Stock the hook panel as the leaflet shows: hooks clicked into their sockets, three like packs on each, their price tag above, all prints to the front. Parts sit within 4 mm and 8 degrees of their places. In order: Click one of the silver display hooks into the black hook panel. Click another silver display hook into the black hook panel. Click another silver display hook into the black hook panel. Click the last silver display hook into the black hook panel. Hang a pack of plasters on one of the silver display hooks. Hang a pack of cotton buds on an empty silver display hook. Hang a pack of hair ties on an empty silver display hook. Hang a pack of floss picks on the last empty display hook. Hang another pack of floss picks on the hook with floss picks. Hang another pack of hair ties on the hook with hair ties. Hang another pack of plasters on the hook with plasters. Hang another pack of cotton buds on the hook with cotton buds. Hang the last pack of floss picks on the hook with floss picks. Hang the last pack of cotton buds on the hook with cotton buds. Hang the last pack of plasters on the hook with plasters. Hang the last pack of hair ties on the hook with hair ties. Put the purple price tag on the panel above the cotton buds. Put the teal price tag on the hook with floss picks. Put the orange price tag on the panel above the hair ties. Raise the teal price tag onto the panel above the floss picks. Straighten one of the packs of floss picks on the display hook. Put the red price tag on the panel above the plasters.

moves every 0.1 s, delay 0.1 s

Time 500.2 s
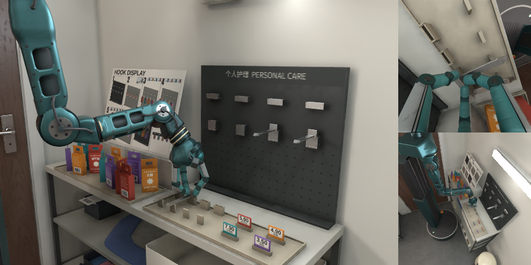C512 R494594481505600506402503522015t500480651i506503645m482510650e417538447

R500494501
R500488500
R501480500
R503475501
R509472503501500499500
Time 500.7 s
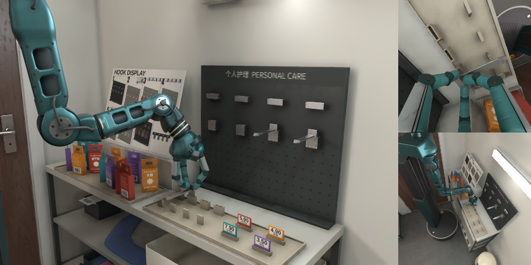C512 R494588481505600507402504522015t500480651i505503645m482510651e417538448

R516470505502500498500
R524462508503501497500
R530454509503501496500
R533447509504501495500
R534442509506500494500
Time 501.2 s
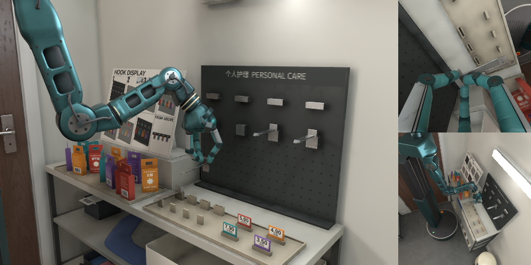C512 R506567484511599511403508523015t500480651i505503645m482510651e427537452

R534440509506500493500
R533443509506499494500
R531452509505499495500
R527465510505499496500
R520480509504499498500
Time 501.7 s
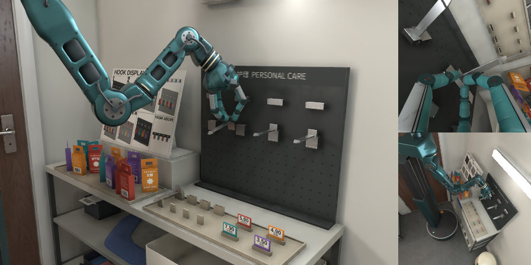C512 R524539490521595521404516523015t500480651i505503645m482510651e447529460

R513491508503499499500
R506497504
R502499501
hold
hold
R500501501499499500500
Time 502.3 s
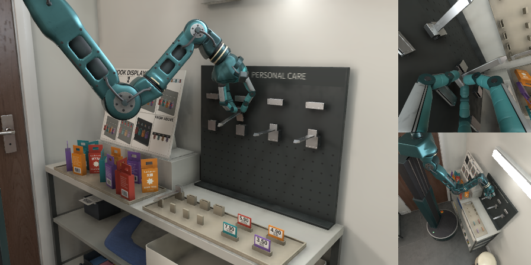C512 R529535492522594525404516523015t500480651i505503645m482510651e453525462

R501503502
R502505503499499501500
R501505502498500501500
R501505502498500501500
R502505503498500501500
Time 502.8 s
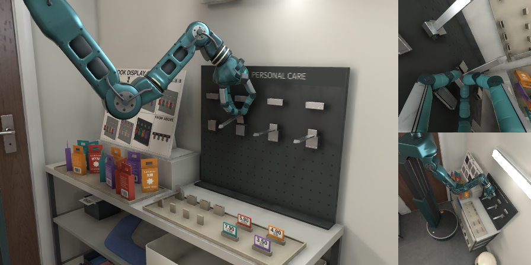C512 R529536493521595523404516521015t500480651i505503645m482510651e453525462

R502504503498500502500
R503503503497500503500
R503504503497500503500
R502505503497500502500
R503505504498500502500
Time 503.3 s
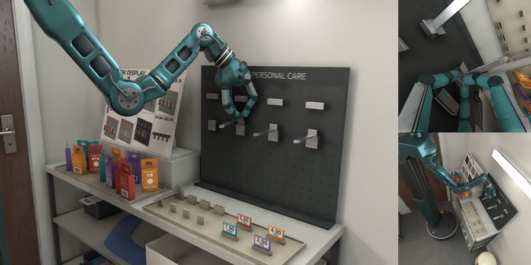C512 R530539494517597519403513521015t500480651i505503645m482510651e455523464

R502505503
R501505502
R500506501
R500506500
R500506500
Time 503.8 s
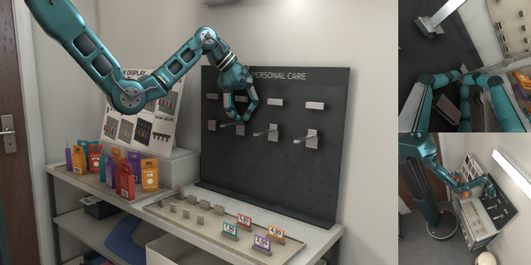C512 R531542495515597517403511521015t500480651i505503645m482510651e455523465

R500506501
R500505501
R500504501
R500504501
R499504501
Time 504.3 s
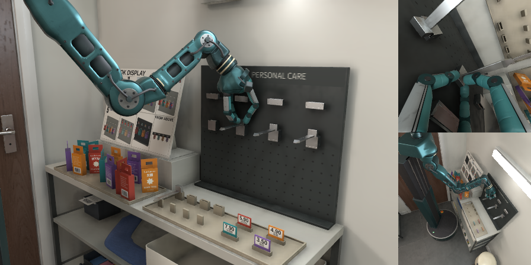C512 R531544495516597517403512521015t500480651i505503645m482510650e454523465

hold
hold
R499502501
R499500501
R499498501
R499497501
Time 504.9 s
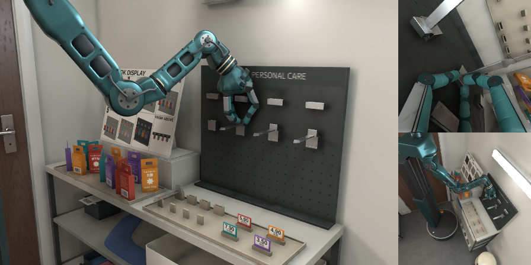C512 R531544495515597517403512521015t500480651i505503645m483510650e454523465

R499497501
R499497501
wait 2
R499499500
hold
R499499500500500500500
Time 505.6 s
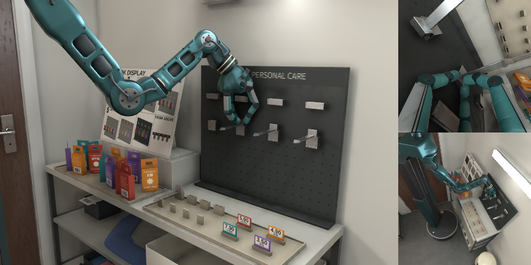C512 R531543495515597517403511521015t500479651i505503645m483510651e454523465

hold
Rt500507498m508496497
Rt500501500m501499500
Rt500499500i501500500m499500500
Rt500499499i502501500m499501499
Rt500499499m499501499
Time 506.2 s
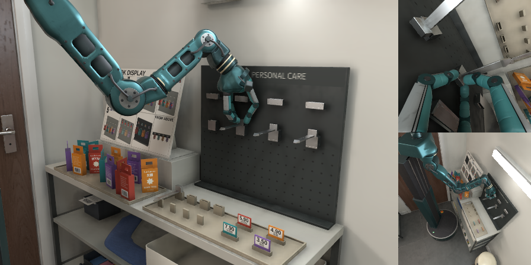C512 R531543495515597517403511521018t500477652i506503645m481511651e455523465

hold
R498498499
R494495494
R487490491501501500500m501499500
R476484490504505502500
R467486495506507504500t500498500i509505503m498501501
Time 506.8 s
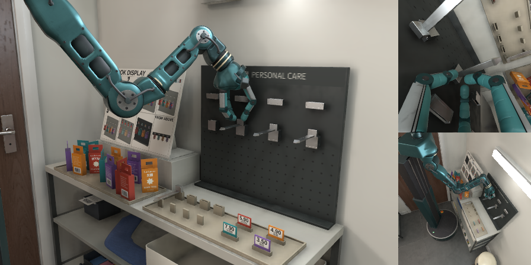C512 R527540493515597518403511522019t500476651i507504645m481511650e453524464

R461499507507508507500t500497501i512507505m496502501
R457518516505507508500i513507505m496502501
R456537518501503507500t500498501i509505504m497502501
R458550514497499505500
R461556506494496503500i503502502
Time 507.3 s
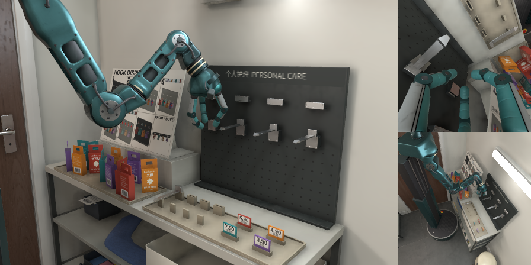C512 R505548498507597524405499532035t500473652i521512651m477513652e442530462

R463557497492494502500i502501501
R466556489491493501500
R470551483492494499500
R477540480493495498500
R485528482495497498500
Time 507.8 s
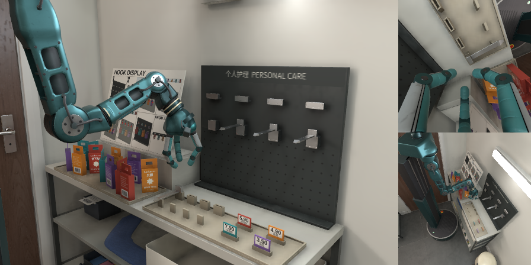C512 R487577493504599510403502523037t500473652i523513652m477513652e421538452

R492516488497499499500
R496508494
R499503498
hold
hold
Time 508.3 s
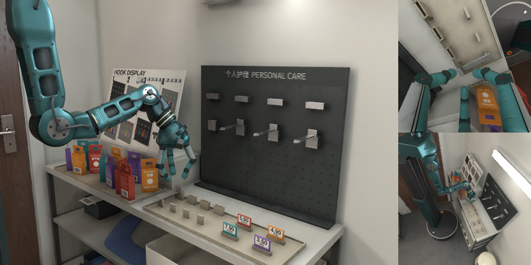C512 R484583489505600506402504521037t500473652i523513652m477513652e414539447

R500506500
R501513501500500499500
R502520501501501499500
R502523501
R501517500
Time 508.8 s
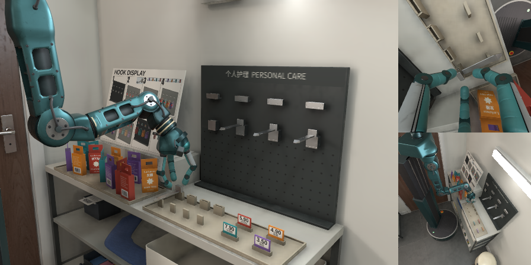C512 R484590489506600507402504522037t500473652i523513652m477513652e414539446

R500508500
R500502500
hold
Rt500503500i498499500m501499500
Rt500508500i493496500m506496500
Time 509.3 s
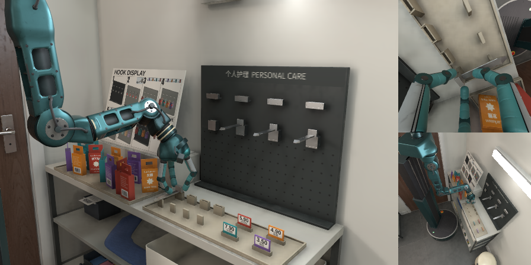C512 R485593489506600507402504522037t500473652i523513652m477513652e414539446

Rt500504500i498499500m502499500
Rt500504498i494497498m506497498
Rt500508496i489494495m511494495
Rt500512494i484491492m516491492
Rm514492493
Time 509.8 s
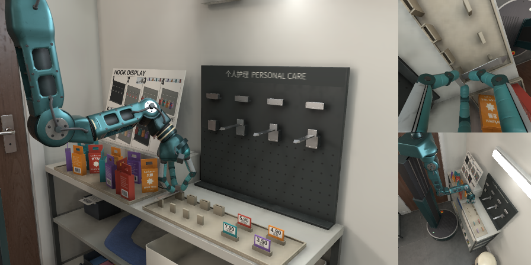C512 R485593489506600507402504522021t500479651i513508649m482511651e414539446

Rt500511495m514492493
Rt500511496i498499500
hold
hold
R500494500
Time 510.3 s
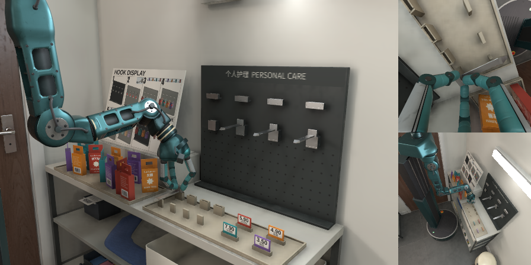C512 R485593489506600507402504522014t500480651i504502645m482510651e414539446

R500487500
R501480501
R502475502
R506472506501500499500
R510469510502500498500
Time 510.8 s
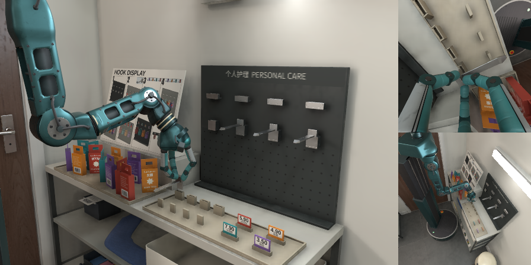C512 R485584490507600507403505522014t500480652i504502646m482510651e414539447

R516461515503500497500
R521452519504500495500
R523444521505500494500
R523440520506500494500
R523440520506500494500
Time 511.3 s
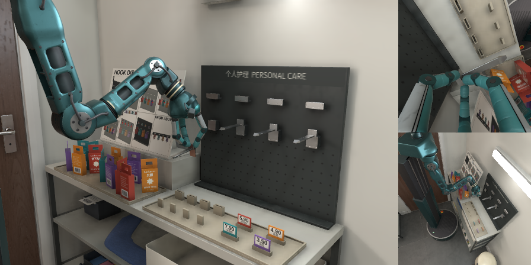C512 R495559499515598515403511522014t500480652i504502645m482510651e424537455

R522443520506500494500
R520455520505499495500
R518469519504499497500
R513484514502499499500
R507493508
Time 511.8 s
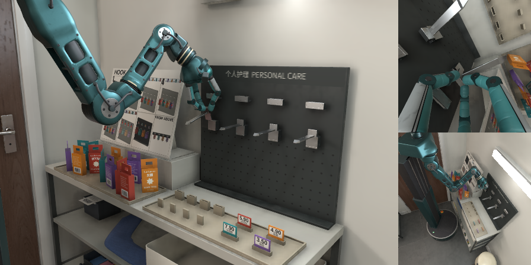C512 R506535510523594524404517523014t500480652i504502645m482510651e439530468

R503499503501500500500
hold
hold
hold
hold
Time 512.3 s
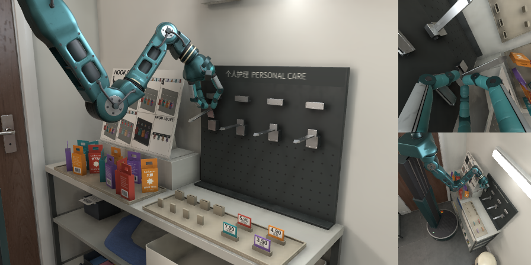C512 R507535511523594525404517523014t500480652i504502645m482510651e441528470

R501502502499499500500
R502503503498499501500
R502504503498499501500
R502504503498499501500
R502505503498499501500
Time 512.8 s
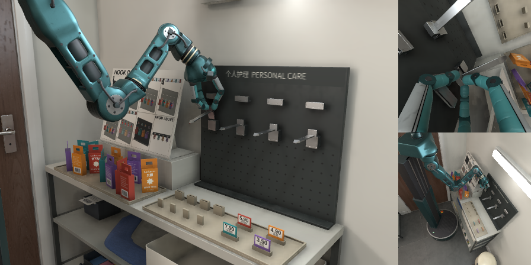C512 R508536512521595523404517521014t500480652i504502645m482510651e442528470

R502504503498500502500
R503504503498500502500
R503504503498500502500
R503505503498500503500
R502506504498500503500
